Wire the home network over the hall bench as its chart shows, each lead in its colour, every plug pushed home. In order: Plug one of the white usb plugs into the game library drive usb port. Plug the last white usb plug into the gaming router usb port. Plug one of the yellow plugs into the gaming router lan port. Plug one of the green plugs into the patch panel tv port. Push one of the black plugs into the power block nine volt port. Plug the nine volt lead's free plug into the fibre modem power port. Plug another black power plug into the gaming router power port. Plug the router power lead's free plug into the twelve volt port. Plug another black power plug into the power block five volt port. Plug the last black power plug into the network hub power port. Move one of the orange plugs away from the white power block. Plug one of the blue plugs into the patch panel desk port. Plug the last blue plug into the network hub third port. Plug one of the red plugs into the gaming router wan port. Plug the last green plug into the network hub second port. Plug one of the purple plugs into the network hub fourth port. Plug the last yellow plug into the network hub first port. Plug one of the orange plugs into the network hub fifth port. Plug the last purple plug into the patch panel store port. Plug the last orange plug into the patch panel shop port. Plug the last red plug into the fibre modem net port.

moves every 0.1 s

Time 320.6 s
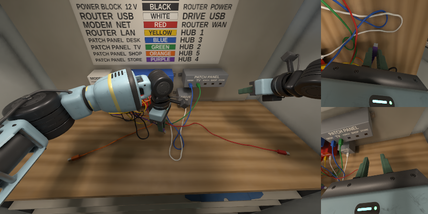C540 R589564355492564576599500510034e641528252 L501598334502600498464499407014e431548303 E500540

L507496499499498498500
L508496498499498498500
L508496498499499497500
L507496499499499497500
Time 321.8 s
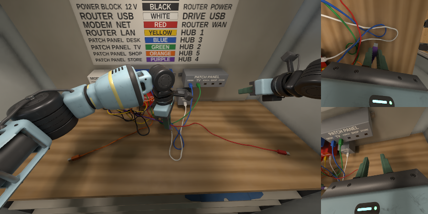C540 R589564355492564576599500510034e641528252 L507593334512599495471499404014e433548303 E500540

L508496499499499498500e503496500
L509495499499498497500
L509496499500498497500
L508496499500498497500
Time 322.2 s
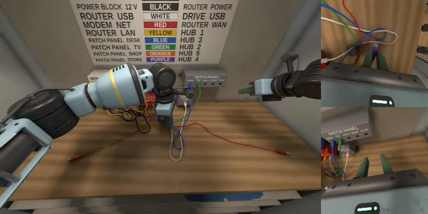C540 R589564355492564576599500510034e641528252 L510592334515599495473500404014e434547303 E500540

L508496498499498497500
L499501499500501501500
hold
hold
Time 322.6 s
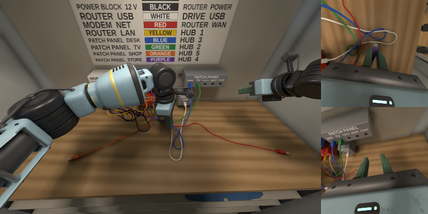C540 R588564355492564576599500510034e641528252 L509592334515599495472499404014e433547303 E500540

hold
hold
hold
hold
hold
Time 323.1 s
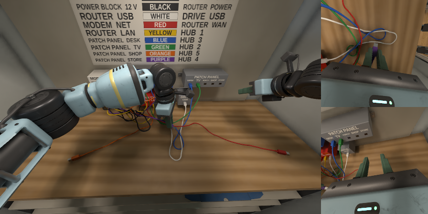C540 R588564355492564576599500510034e641528252 L509592334515599495472499404014e433547303 E500540

hold
L502499499
L504498499500499499500
L506497500500499498500
L507497500500498498500
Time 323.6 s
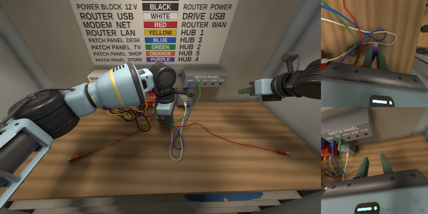C540 R589564355492564576599500510034e641528252 L510591334516599495473500404014e434547303 E500540

L507496500499498498500
L508496500
L508496499500498498500
L508496499500498498500
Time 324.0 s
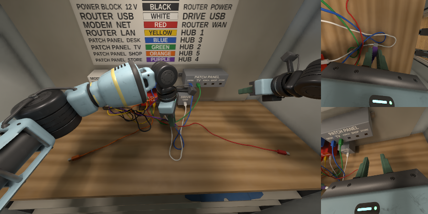C540 R589564355492564576599500510034e641528252 L512590335518598495476500403014e435547303 E500540

L508496499500498498500
L509496499
L509495499500498498500
L508495500499498498500
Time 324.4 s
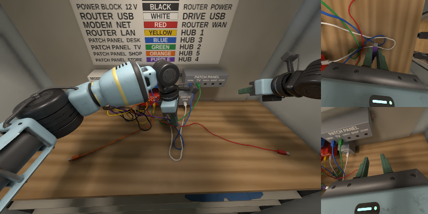C540 R589564355492564576599500510034e641528252 L515589335520598495478500402014e437547303 E500540

L507496500499498498500
L507496500500498498500
L508496499
L508496499500499498500
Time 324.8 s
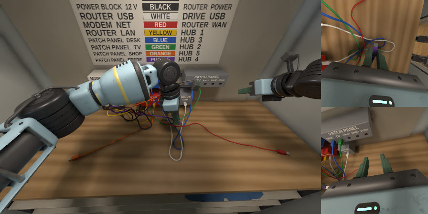C540 R589564355492564576599500510034e641528252 L517587335523597496482500402014e438546303 E500540

L508496500500498498500
L508496500500498498500
L508496500500498498500
L508495500500498498500
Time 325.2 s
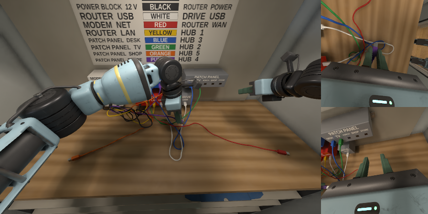C540 R589564355492564576599500510034e641528252 L519586336525597496484500401014e439546303 E500540

L508495500500498498500
L508495499500498498500
L508496499500498498500
L508496500500498498500
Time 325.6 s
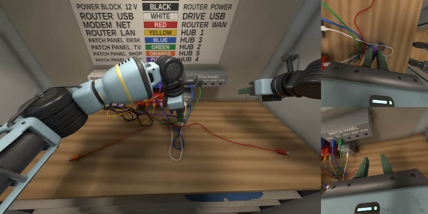C540 R589564355492564576599500510034e641528252 L521585336527596497487500401014e440546303 E500540

L509496500499498498500
L509495500499498498500
L508496499500497498500
L508496499500497498500
